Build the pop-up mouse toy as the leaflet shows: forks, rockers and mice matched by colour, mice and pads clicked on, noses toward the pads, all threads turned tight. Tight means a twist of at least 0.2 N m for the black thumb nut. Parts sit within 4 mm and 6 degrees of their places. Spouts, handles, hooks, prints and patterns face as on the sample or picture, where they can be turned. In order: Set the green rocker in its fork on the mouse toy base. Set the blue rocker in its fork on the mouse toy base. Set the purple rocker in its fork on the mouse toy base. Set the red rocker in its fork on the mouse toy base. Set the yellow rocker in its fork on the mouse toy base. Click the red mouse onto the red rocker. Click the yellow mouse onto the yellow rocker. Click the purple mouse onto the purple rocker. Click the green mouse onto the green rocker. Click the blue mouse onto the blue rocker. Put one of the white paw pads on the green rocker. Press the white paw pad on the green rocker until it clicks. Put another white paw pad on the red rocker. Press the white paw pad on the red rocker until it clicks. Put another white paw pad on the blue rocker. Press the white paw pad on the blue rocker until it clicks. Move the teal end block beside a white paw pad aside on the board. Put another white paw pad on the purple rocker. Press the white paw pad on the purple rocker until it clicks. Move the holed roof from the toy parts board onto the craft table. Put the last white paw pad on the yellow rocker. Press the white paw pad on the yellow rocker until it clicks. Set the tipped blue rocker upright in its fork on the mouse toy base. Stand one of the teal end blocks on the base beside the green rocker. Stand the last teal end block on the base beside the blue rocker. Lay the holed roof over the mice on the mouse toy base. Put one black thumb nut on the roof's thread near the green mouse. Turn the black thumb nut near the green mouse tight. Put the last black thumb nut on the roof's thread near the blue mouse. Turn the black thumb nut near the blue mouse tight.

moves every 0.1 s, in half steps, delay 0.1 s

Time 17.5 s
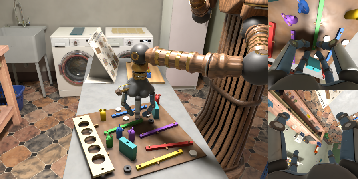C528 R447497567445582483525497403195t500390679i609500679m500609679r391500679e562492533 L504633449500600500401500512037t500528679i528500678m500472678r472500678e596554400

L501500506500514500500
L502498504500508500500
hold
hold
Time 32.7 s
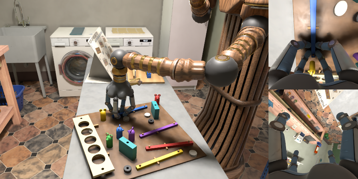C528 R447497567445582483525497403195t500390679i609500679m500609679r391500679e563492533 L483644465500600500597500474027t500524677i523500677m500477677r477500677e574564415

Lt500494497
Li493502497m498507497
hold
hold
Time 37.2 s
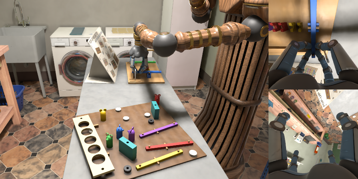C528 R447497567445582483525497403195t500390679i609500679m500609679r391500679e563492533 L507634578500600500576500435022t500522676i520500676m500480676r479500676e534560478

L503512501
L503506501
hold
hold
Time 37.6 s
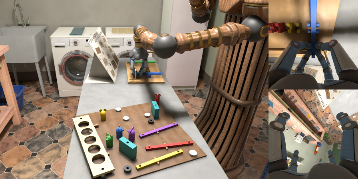C528 R447497567445582483525497403195t500390679i609500679m500609679r391500679e563492533 L507637578500600500576500435022t500522676i520500676m500480676r479500676e534562478

hold
L503486501
L503474501
L503470501
L502472499e497480499
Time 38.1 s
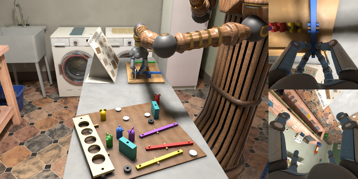C528 R447497567445582483525497403195t500390679i609500679m500609679r391500679e563492533 L507634578500600500576500435022t500522676i520500676m500480676r479500676e534560478

hold
L503494501
L503498501
Lt500492496m493506497r509496496
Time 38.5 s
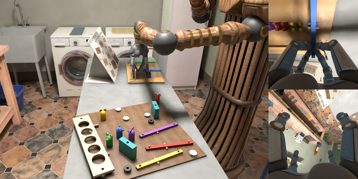C528 R447497567445582483525497403195t500390679i609500679m500609679r391500679e563492533 L507631578500600500576500435022t500522676i520500676m500480676r479500676e534558478

L502500499
L501506502500502500500
L501514502
L503520501
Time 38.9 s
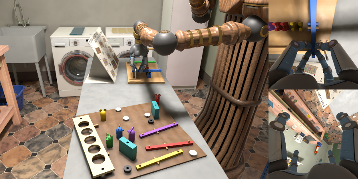C528 R447497567445582483525497403195t500390679i609500679m500609679r391500679e563492533 L507632578500600500576500435022t500521676i520500676m500480676r479500676e534558478

L502522499
L500518500
L501514502
L503506501
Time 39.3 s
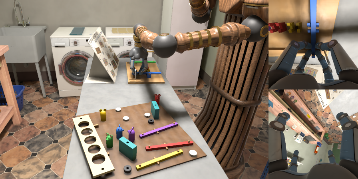C528 R447497567445582483525497403195t500390679i609500679m500609679r391500679e563492533 L507637578500600500576500435022t500521676i520500676m500480676r479500676e534561478

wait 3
Lt500496498i497504499m496503499r505498498
Lt500500499i499500500m500501500r501500500
Lt500501500i501500500m500499500r499500500
Lt500502500i502501500m500498500r498500500
Lt500502500i503501500m499497500r497499500
Lt500502500m499497500
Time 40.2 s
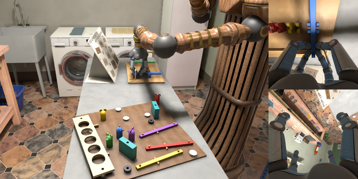C528 R447497567445582483525497403195t500390679i609500679m500609679r391500679e563492533 L507637578500600500576500435026t500524677i522499677m501478677r477501677e534561478

Lt500502500i502501500r498499500
Lt500501500
L503486501t500502501i503500501m500497501r498500501
L503464501t500503501i504500501m500496501r497500501
L502438495500502500500t500503502i505500502m500495502r496500502e497462493
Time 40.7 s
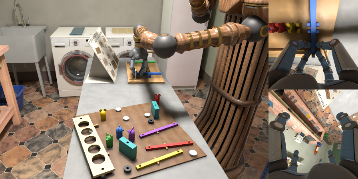C528 R447497567445582483525497403195t500390679i609500679m500609679r391500679e563492533 L507636578500600500576500435031t500526677i524500677m500476677r475500677e534561478

L506416484498508501500t500503501
L511422471500518500500t500502501
L514450454500528500500
L515476433500538500500i501500500m500499500r499500500
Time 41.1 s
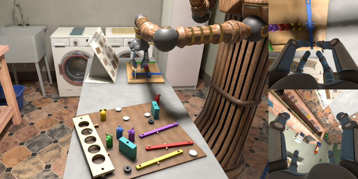C528 R447497567445582483525497403195t500390679i609500679m500609679r391500679e563492533 L508621575500600500571500430039t500529678i529500679m500471678r471500678e534552474

L520494415499548498500e527498421
L525502398499558498500e537498405
L529502383497566499500e548496391
L531502373497572499500e561502385
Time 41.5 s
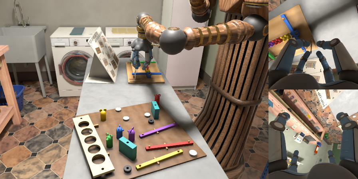C528 R447497567445582483526497403195t500390679i609500679m500609679r391500679e563492532 L512618557499600501541501409040t500530679i530500679m500470678r470500679e540551456

L532502370499574498500e571500387
L533502372499574498500e579496390
L532504375497572499500e582500402
L528500376497570499500e586496411
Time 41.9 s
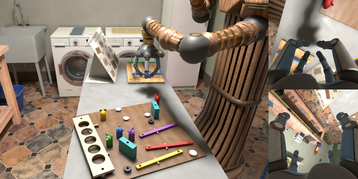C528 R447497567445582483525497403195t500390679i609500679m500609679r391500679e563492532 L519619528499600501486501401040t500530679i530500679m500470678r470500679e556550430

L528502381497570499500e590496418
L527502383497568499500e594494423
L526502386497566499500e596492431
L527500388497566499500
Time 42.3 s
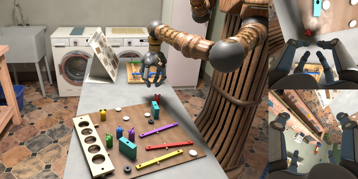C528 R447497567445582483525497403195t500390679i609500679m500609679r391500679e562492533 L525620500499600501437500422040t500530679i530500679m500470678r470500679e577549410

L527500392499564498500
L525500393499564498500e594494456
L525502393498564501500e593488463
L525502393498562501500
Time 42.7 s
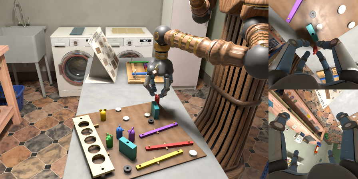C528 R447496567445582483525497403195t500390679i609500679m500609679r391500679e562492533 L530620475500600501408501462040t500530679i530500679m500470678r470500679e600548398

L525502398498560501500
L523500408498554501500
L521510422497546499500e560498487
L516534440497538499500e541512494
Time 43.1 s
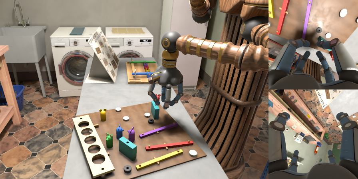C528 R447497567445582483525497403195t500390679i609500679m500609679r391500679e562492533 L535621452499600501400499506040t500530679i530500679m500470678r470500679e620548391

L509550458498526501500e528526498
L507554477500516500500e515530499
L504542489e504522500
L502520499498502501500
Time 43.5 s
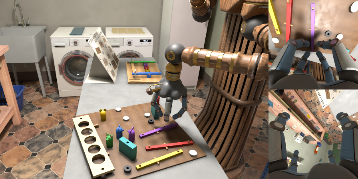C528 R447497567445582483525497403195t500390679i609500679m500609679r391500679e562492532 L538631441500600501404500528040t500530679i530500679m500470678r470500679e628552390

hold
hold
hold
hold
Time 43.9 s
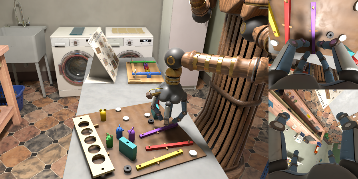C528 R447497567445582483525497403195t500390679i609500679m500609679r391500679e562492533 L538634441500600500404500529040t500530679i530500679m500470678r470500679e628553390

hold
hold
L502496504
hold
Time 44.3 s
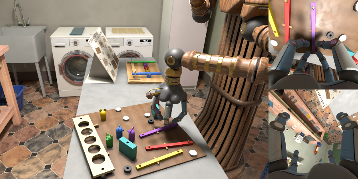C528 R447497567445582483525497403195t500390679i609500679m500609679r391500679e562492533 L538634441500600500404500529040t500530679i530500679m500470678r470500679e628553390

hold
hold
L501508502
L501520502
L502534504
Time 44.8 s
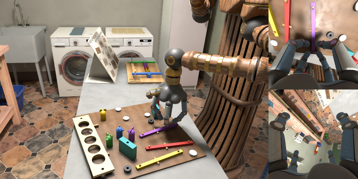C528 R447497567445582483525497403195t500390679i609500679m500609679r391500679e562492533 L538634441500600500404500529040t500530679i530500679m500470678r470500679e628553391

L502542504t500497500i498500500m500502500r502500500
L501538502t500495500i496500500m500504500r504500500
L501524502i496500500
L503510501t500499500i499500500m500501500r501500500
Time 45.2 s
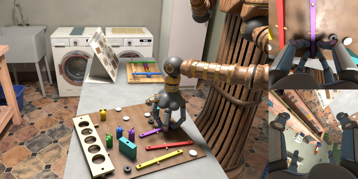C528 R447497567445582483525497403195t500390679i609500679m500609679r391500679e562492533 L538643441500600500404500529036t500527679i528500679m500472679r472500679e628558391

Lt500497499i495500498m500505498r505500498
Lt500493497i490500496m500510496r510500496
Lt500490495i486500493m500514493r514500493
hold
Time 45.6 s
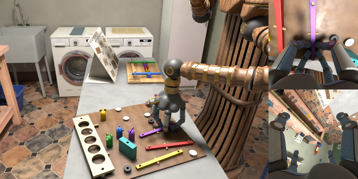C528 R447497567445582483525497403195t500390679i609500679m500609679r391500679e562492533 L538644441500600500404500529027t500523678i523500677m500477677r477500677e628559391

L502498504t500493497i490501495
Lm498508496r508499496
hold
Li491502496r508498496
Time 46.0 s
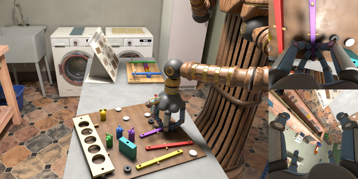C528 R447497567445582483525497403195t500390679i609500679m500609679r391500679e562492533 L538644441500600500404500529021t500521677i521499676m501480676r480501676e628559391

L501484502
L502462504500498500500
L501434511500496500500
L497408521500492500500e483450497
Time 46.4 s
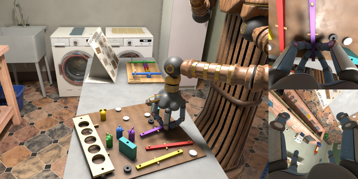C528 R447497567445582483525497403195t500390679i609500679m500609679r391500679e562492533 L538641441500600500404500528021t500521677i521499676m501480676r480501676e628557391

L495408540500484500500i491503495r508497496
L493430556499476498500
L489458576499468498500
L484484594500460500500
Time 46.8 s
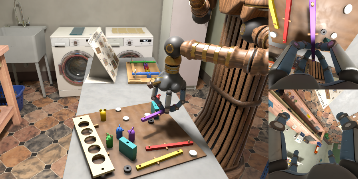C528 R447496567445582483525497403195t500390679i609500679m500609679r391500679e562493533 L537623449500600500401500517021t500521677i521499676m501480676r480501676e623548391

L482498608500454500500e408510526
L482500621502450499500i491504496e398506532
L482500630502446499500
L482500632500444500500
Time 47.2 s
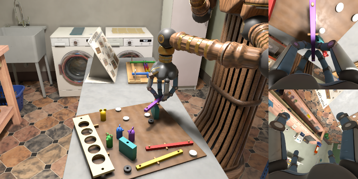C528 R447496567445582483525497403195t500390679i609500679m500609679r391500679e562492533 L532621472500600500402500482021t500521677i521499676m501480676r480501676e603548396

L480496631501444502500e389510559
L481498628501444502500
L481498628500444500500i490505495m497508497r508497497
L482498630502444499500
